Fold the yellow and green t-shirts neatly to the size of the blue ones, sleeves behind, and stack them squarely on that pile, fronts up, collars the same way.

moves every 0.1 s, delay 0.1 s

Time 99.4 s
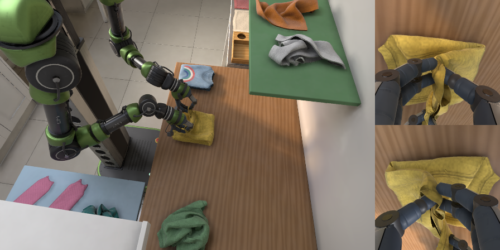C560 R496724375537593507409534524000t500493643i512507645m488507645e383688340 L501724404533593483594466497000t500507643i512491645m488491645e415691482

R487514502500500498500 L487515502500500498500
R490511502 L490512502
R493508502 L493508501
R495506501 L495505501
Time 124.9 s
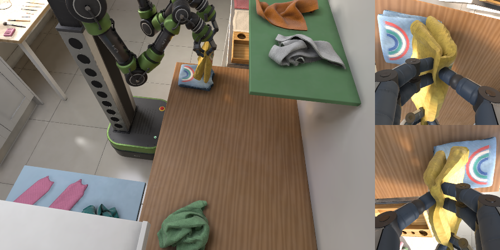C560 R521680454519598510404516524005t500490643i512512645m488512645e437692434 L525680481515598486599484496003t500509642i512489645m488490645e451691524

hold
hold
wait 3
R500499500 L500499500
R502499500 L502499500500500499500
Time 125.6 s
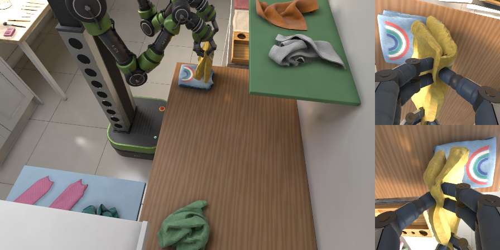C560 R521680454519598510404516524005t500490643i512512645m488512645e437692434 L525680481515598486599484496003t500509642i512489645m488490645e451691524

R504499499500500499500 L504499499
R506500498 L506500499
R508500498500500498500 L508500498500500498500
R510500498 L511500497
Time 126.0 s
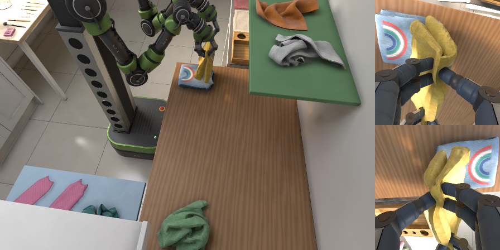C560 R523680454520598510404517524005t500490643i512512645m488512645e438691434 L526680481516598486599484496003t500509642i512489645m488490645e451691524

R512499497500500498500 L512500497500500497500
R514500497500501497500 L514500497499500497500
R516500496499501497500 L515500497499500497500
R517501496499501497500 L517500496499500497500
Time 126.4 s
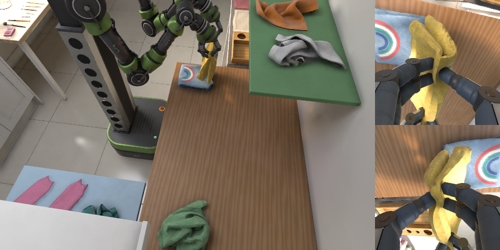C560 R527681453522597509405519524005t500490643i512512645m488512645e440691434 L531681480518597485598481496003t500509642i512489645m488490645e453691523

R518501496499500497500 L518501496500500496500
R519501496500500496500 L519501496500500496500
R519501496500500496500 L519501496499500496500
R519502496500500496500 L519502496499500496500
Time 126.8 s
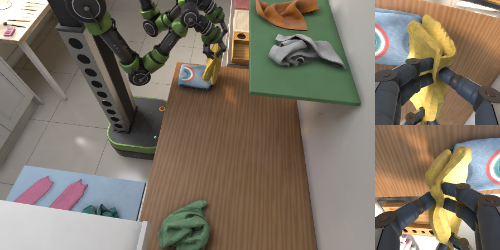C560 R533681451525596509406522524005t500490643i512512645m488512645e442690434 L537681479522596485597478496003t500509642i512489645m488490645e455690522

R519503496 L519503496499500496500
R520506496499500497500 L520506496
R521508495499501496500 L521508496500500496500
R522511495 L522510496
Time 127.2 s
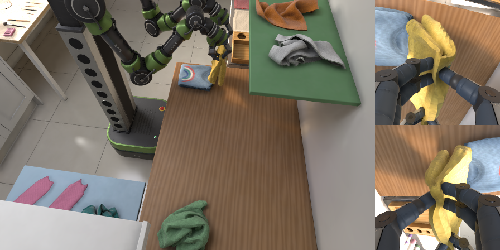C560 R540683450528596508406525524005t500490643i512512645m488512645e444690434 L544682477525596484597474497003t500509642i512489645m488490645e457690521

R522512495500500496500 L522512496499500496500
R520513496500500496500 L520513496499500496500
R518513497500500496500 L518514497499500496500
R514512497499500496500 L514513497500500496500
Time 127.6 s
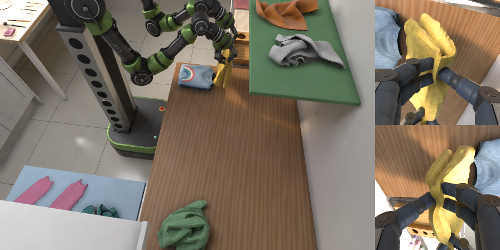C560 R547687448532595508407529524005t500490643i512512645m488512645e445690434 L551686476528594484596471497003t500509642i512489645m488490645e458689521

R509510498499500496500 L510511498500500496500
R503508499499500496500 L503508499500500496500
R496506500500500496500 L497506500499500496500
R488504502500500496500 L489504502499500496500
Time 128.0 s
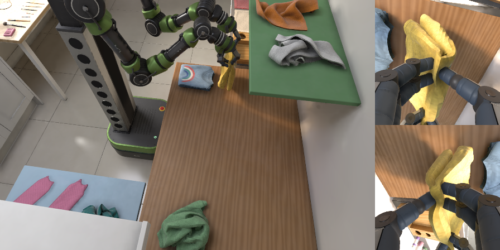C560 R550690448536593507409533524005t500490643i512512645m488512645e443690433 L554690475532593484594467497003t500509642i512489645m488490645e457690522

R481503503499500496500 L482503503499500496500
R476502503499500496500 L476502504499500496500
R473503504499500497500 L473502504500500496500
R473503504500500497500 L473502504500500496500
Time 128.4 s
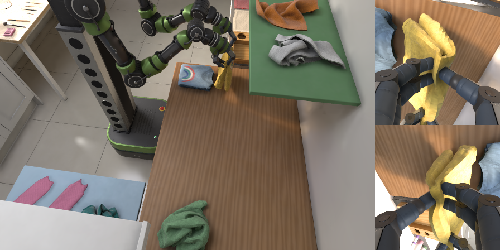C560 R545691448539592506410537524005t500490643i512512645m488512645e437692432 L549691476536592482593463497003t500510642i512489645m488490645e451691525

R475503504500500497500 L474503503
R476503503500500496500 L476504504499500497500
R477504503499500496500 L477504504499500497500
R477504503 L477504504499500496500
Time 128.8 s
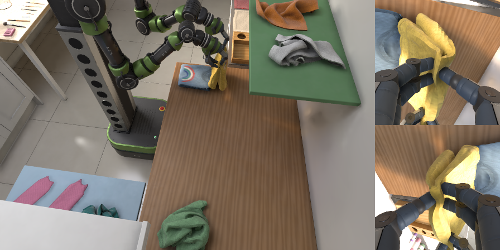C560 R537692450543590506412540524005t500490643i512512645m488512645e428693430 L541692477539590482591460497003t500510642i512489645m488490645e443693529

R477504503499500497500 L477504503500500496500
R478505504500500497500 L478505503500500496500
R478505503500500496500 L478506503
R478506503500500496500 L479506503499500497500
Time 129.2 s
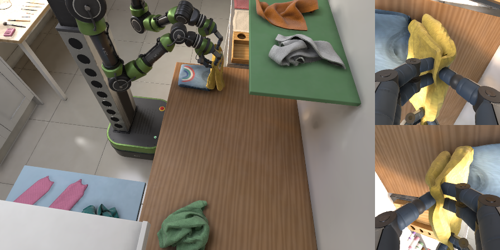C560 R530694451546589506413544524005t500490643i512512645m488512645e419694428 L534694478543588482590456498003t500510642i512489645m488490645e436694534

R478506503499500496500 L478507503499500497500
R479507503499500497500 L479507503499500496500
R480508503499500497500 L479508503500500496500
R481509503500500497500 L481508503500501496500
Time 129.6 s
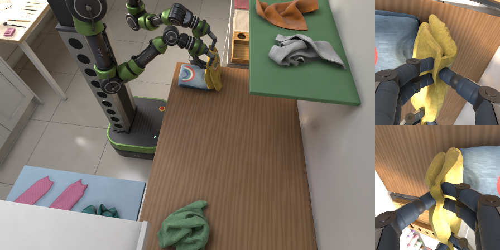C560 R524696452550587505415547523005t500490643i512512645m488512645e410694425 L528696479546587481588453498003t500510642i512489645m488490645e429694540

R482509503500499496500 L482509503500501497500
R483509502 L484509503499500497500
R485508502500500497500 L485509502499500497500
R487508502 L487508502m500515494
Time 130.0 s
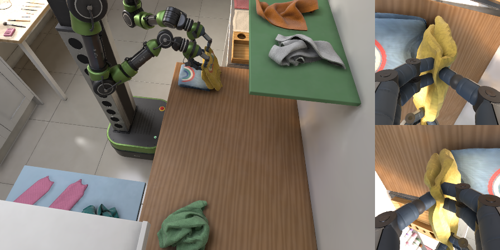C560 R518699452553585505417550523005t500490643i512512645m488512645e402693421 L523699480549585480586450498003t500510642i512489645m488490645e423693546

R489507502499500498500 L489507502500500498500
R491506501499500498500 L491506502500500498500
R493505501 L493505501t500482491
R495503501 L495503500i500515494
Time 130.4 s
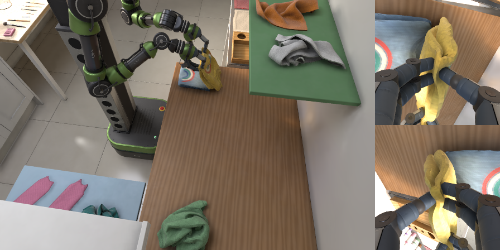C560 R515701453554584504418552522005t500490643i512512645m488512645e398692418 L519701480551584480585448498003t500510643i512489645m488490645e419692550

R496502501 L496502500
Lm500515493
hold
R499500500
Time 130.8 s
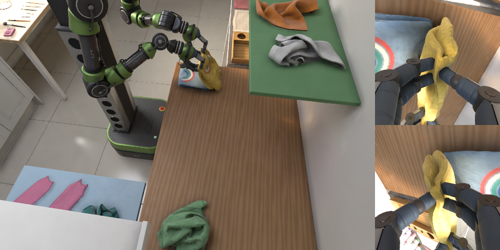C560 R514702453555583504418553522005t500490643i512512645m488512645e397691417 L518702480551583480585447498003t500510643i512490645m488490645e419692551

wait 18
R498500500500500499500 L498500501500500499500
R497500500 L497500501
R494501501500500498500 L494501501500500498500
R492502502 L492502501
R489503502500500498500 L489503502500500498500
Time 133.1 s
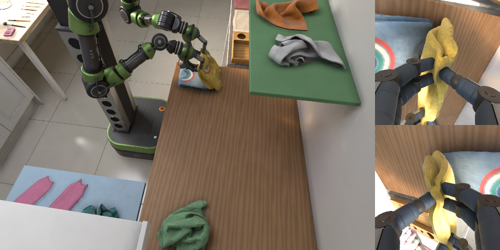C560 R514702453556583504419553523005t500490643i512512645m488512645e396691416 L518702481552583480584447498003t500510643i512490645m488490645e418692552

R487504502500500497500 L487504503499500497500
R485506503499500497500 L485506503499500496500
R484507503499500496500 L484507503499500496500
R483508503499500496500 L484508503500500496500
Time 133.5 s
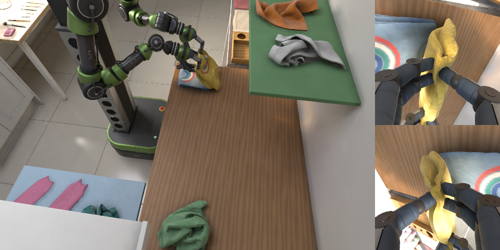C560 R510704454558581504420556522005t500490643i512512645m488512645e392689412 L514704481554581480583444498003t500510643i512490645m488490645e416690557

R484509502500500496500 L484508503500500496500
R484509502500500496500 L484509503
R485509502500500496500 L484509503499500496500
R485510503 L484510502
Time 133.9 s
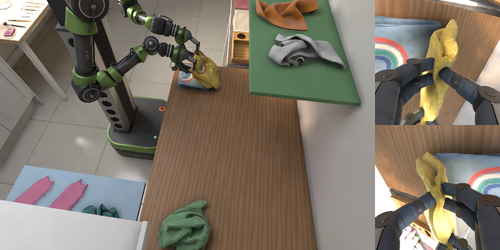C560 R505707455561579503423559522005t500490643i512512645m488512645e389687407 L509706482558579480581441498003t500510643i512490645m488490645e414688563

R485510503499500497500 L485510502499500496500
R485511502499500496500 L485511502500500496500
R485511502499500496500 L486511502500500496500
R486512502499500496500 L486512502500500496500
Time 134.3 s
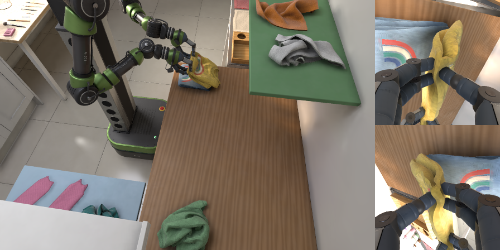C560 R501710455564577503425562522005t500490643i512512645m488512645e387685401 L505710483561576479578438499003t500510643i512490645m488490645e414686569

R486512502500500496500 L487513502499500496500
R487513502500500497500 L487513502499500496500
R488514502500500497500 L488514502
R489514502499500497500 L489514502499500497500
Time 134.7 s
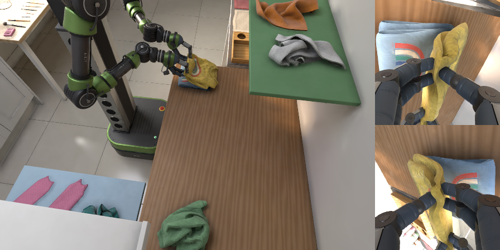C560 R496714456568574502428566521005t500490643i512512645m488512645e387683395 L500714483564574479575434499003t500510643i512490645m488490645e415685574

R490515501499500496500 L490515502500500497500
R491514501499500496500 L491514502500500496500
R492514501500500496500 L492514501500500496500
R494512501500500497500 L494512501499500497500
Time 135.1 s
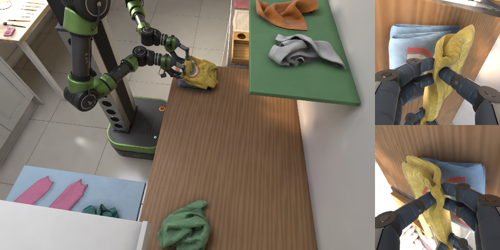C560 R493718456570571502430569521005t500490643i512512645m488512645e389682391 L497718484567571478573432500003t500510643i512490645m488490645e418684577

R495511501 L495511500499500498500
R497508500 L497508500
R497506500500500499500 L497506500500500499500
R498503500
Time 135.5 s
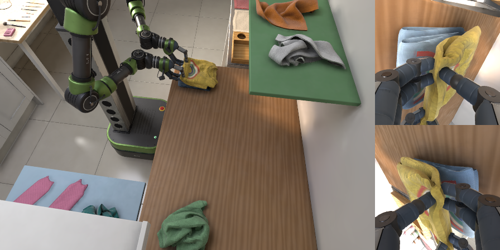C560 R492722457572569502432570521005t500490643i512512645m488512645e391682390 L496722484569569478571430500003t500510643i512490645m488491645e420684578

hold
hold
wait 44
R499500500 L499500501500500499500
R498501500499500499500 L499501501500500498500
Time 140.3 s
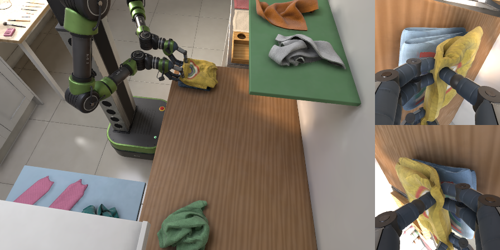C560 R491723457573569502433571521004t500490643i512512645m488512645e391682389 L495723484569569478571429500003t500510643i512490645m488491645e420684578

R497503500499500498500 L497503501500500497500
R496504501499500497500 L496504500499500497500
R495505501499500496500 L495505500499500497500
R495505501499500496500 L495505500499500496500
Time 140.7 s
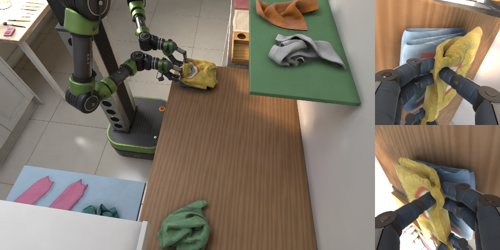C560 R491724457574567501434572520004t500490643i512512645m488512645e392682388 L495724484571567478569428500003t500510643i512490645m488491645e421683579

R495505501500500496500 L495505501500500496500
R495505500500500496500 L495505501500500496500
R495506500499500496500 L495505501500500496500
R495505500 L494505500499500496500
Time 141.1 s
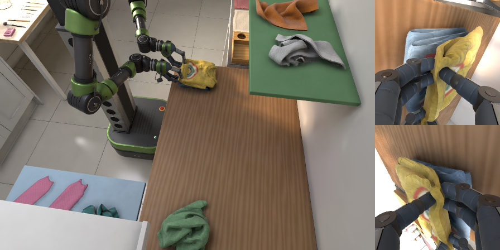C560 R489725457577564501437575520004t500490643i512512645m488512645e395682387 L493725484573564477566425501003t500510643i512490645m488491645e423683579

R495504501499500497500 L495504500
R496503501 L496503500500500498500
hold
R499501500 L499501500
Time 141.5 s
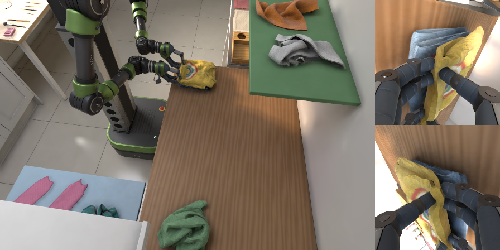C560 R488727457579561500440577519004t500490643i512512645m488512645e397682386 L492727485575561477563423501003t500510643i512490645m488491645e426684579

hold
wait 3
R500499500 L500499500
R501498500 L501499500t500483491i500513494m500514494
R502498499t500504499i500496499m500495499 L502498500t500485493i500511495m500512495
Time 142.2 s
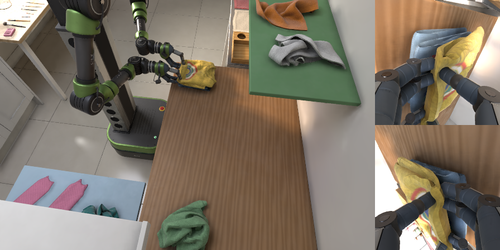C560 R488727457579561500440578519004t500490643i512512645m488512645e397682386 L492727484576561477563422501003t500510643i512490645m488491645e426684579

R503497499t500503499i500497499m500496499 L503497500t500490496i500507497m500508497
R503496499t500502499m500497499 L503496500t500491497i500506498m500507498
R502496499t500500501i500499500m500499500 L503496501499500500500t500495499i500503499m500504499
R502496499t500495502i500504501m500504501 L503497501t500503500i500497500m500497500
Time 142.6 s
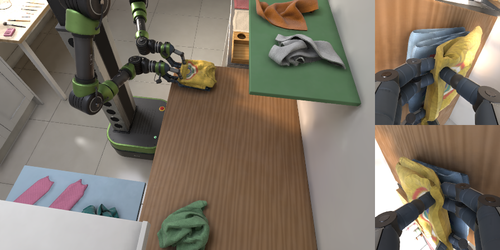C560 R489726457579561500440578519005t500489643i512512645m488512645e396682386 L493726484576561477563422501004t500510644i512490645m488490646e425684579

R502496499t500491502i500507501m500507501 L502497500t500509502i500492501m500491501
L501497500t500508502i500494501m500493501
R501497500t500491501i500507501m500508501 L501497500t500511502i500490501m500490501
R500498500500499500500t500495500i500504500m500504500 Lt500505500i500495500m500495500
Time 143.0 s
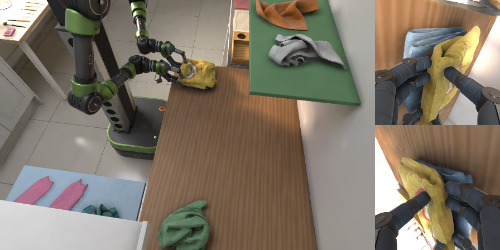C560 R489725456579561500440578519020t500481645i512518646m488518646e395682387 L493725484576561476563422502018t500518645i512483646m488483647e424684579

Rt500495500i500505500m500506500 L500498500t500506500i500493500m500494500
R499499500t500497500 Li500496500
Rm500503500
Rt500498500i500502500 Lt500502500i500498500m500498500
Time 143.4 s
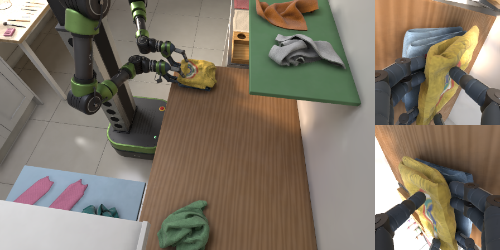C560 R489724456579561501440578519031t500475645i512523647m488524647e395682386 L494724484576561476563422502031t500525646i512476646m488477647e424683579

R498499500m500501500 L498499501
R497499500t500498500i500502500m500501500 L496499501m500498500
R495499501m500501500 L494499501t500501500i500499500
R493499501i500502500m500502500 L493499501t500501500i500498500
R491499501t500499500 L491500501t500501500m500499500
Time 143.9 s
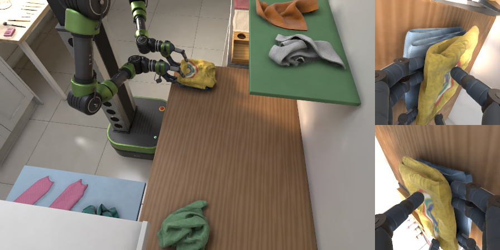C560 R489724457579561501440578519035t500473646i512525647m488525647e395681386 L493724485576561476563422502035t500526646i512475646m488475647e425683580

R489499501t500499500 L490500502t500502500m500499500
R488500501t500499500i500501500m500501500 L488500502m500499500
R487500502t500499500i500501500m500501500 L488499502i500499500m500499500
R488500502t500499500 L488500502m500499500
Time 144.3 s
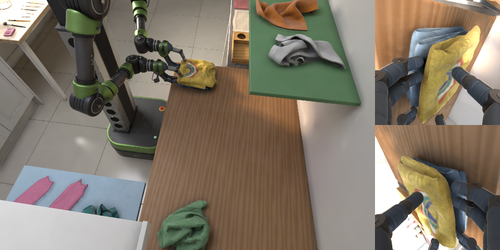C560 R485724457579561501440578519037t500472646i512527647m488527647e398681383 L490724485576561476563422502038t500528646i512473646m488474647e428683581

R490500502 L489500502
R492500501 L492500501
L494500501
R497499501
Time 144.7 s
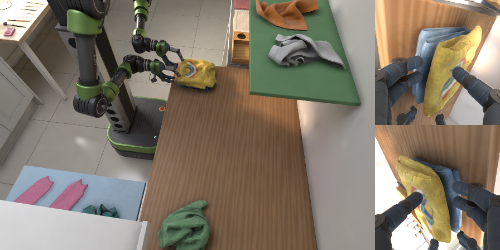C560 R482724457579561501440578519039t500471646i512527647m488527647e403681381 L486724486576561476563422502039t500529646i512473646m488473647e432682582

hold
hold
R499500500
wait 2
R500499500t500499500i500501500m500501500 L500498500t500501500i500499500m500499500
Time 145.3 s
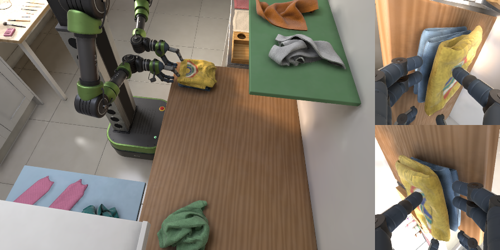C560 R481724457579561501440578519039t500471646i512527647m488527647e404681381 L486724486576561476563422502039t500529646i512473646m488473647e433682582

R500497499501500501500t500497500i500503500m500503500 L500497500500500501500t500503500i500497500m500497500
R500494498501501502500 L501493501500500503500
R500490497501501504500t500497500i500504500m500504500 L501490502500500504500t500503500i500497500m500496500
R501487496501501506500t500496500i500504500m500504500 L502486503501499506500t500504500i500496500m500496500
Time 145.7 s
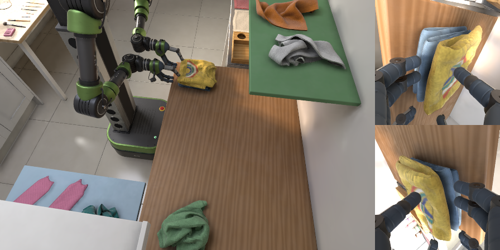C560 R481723457578562501439577519044t500469646i512530647m488530647e403680380 L486723486575562476564424502044t500531646i512470647m488470647e432682582

R502484495502501508500 L503484503501499507500
R503481493502502509500t500494500i500506500m500506500 L505481503501499509500t500506500i500494500m500494500
R505479492502502510500t500496500i500504500m500504500 L507479504501498510500t500503500i500496500m500496500
R506479492503503511500t500492500i500508500m500508500 L508478504501498511500t500508500i500492500m500492500
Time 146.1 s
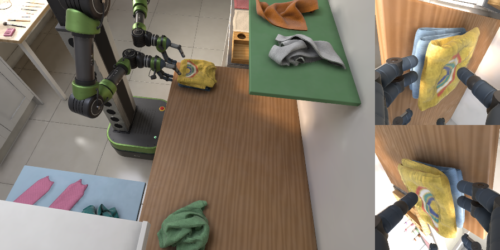C560 R482718455572569501433570522054t500464646i512535647m488535647e399679380 L487718487569569478571429502054t500536646i512465647m488465647e429681584

R508480493503503511500t500497500i500504500m500504500 L510479504501498512500t500503500i500496500m500496500
R510482494502503511500t500493500i500507500m500507500 L511481504501498512500t500507500i500493500m500493500
R513483494502503511500t500496500i500504500m500504500 L513483504502498512500t500504500i500496500m500496500
R515484493502503511500t500494500i500506500m500506500 L516485504502497511500t500507500i500493500m500494500
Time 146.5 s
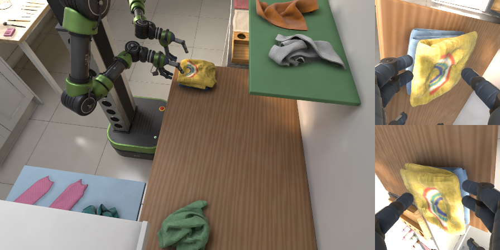C560 R485713453563578501425561526066t500458646i512541647m488541647e391679384 L490712488560578481579439502066t500542646i512459647m488459647e421682582

R517485492502503512500 L519485503502497511500t500504500i500496500
R519486491502503512500t500494500i500506500m500506500 L521486503502497511500t500506500i500494500m500494500
R521487491502503512500t500496500 L522487503502497512500
R522487491501503511500t500495500i500505500m500505500 L523488503502497512500t500505500i500495500m500494500
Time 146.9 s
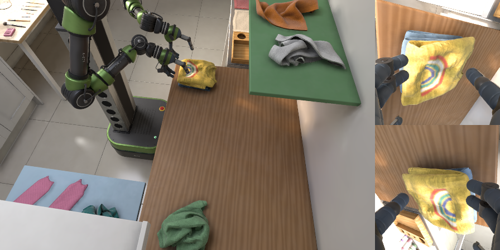C560 R490708450552585500418549530078t500452646i512547647m488547647e385682395 L495708489550585485587450504078t500548646i512453647m488453647e415684574

R522488491501502511500t500496500i500504500m500504500 L524488502502497511500t500504500i500496500
R521487491501502511500t500495500i500505500m500505500 L524488502502497511500t500505500i500495500m500495500
R521487491501502512500t500496500i500505500m500505500 L523488502502497511500t500505500i500495500m500496500
R520487491501502512500t500495500i500505500m500505500 L522488502502498512500t500505500i500495500m500495500
